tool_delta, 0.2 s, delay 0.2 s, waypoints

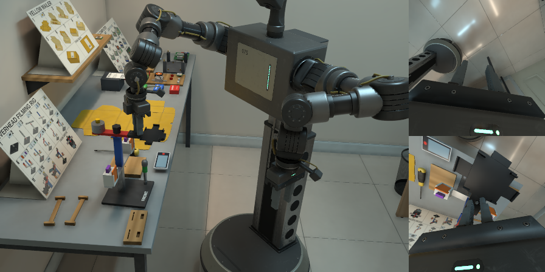R -206 713 1254, 0 100 0, 56 0 -83, 15. L 247 745 925, 0 100 0, -79 0 -62, 42. Base. Camera 1002, 2 50 86, 100 -4 0

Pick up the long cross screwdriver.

R500500498500500500500 L500500500 B500500500
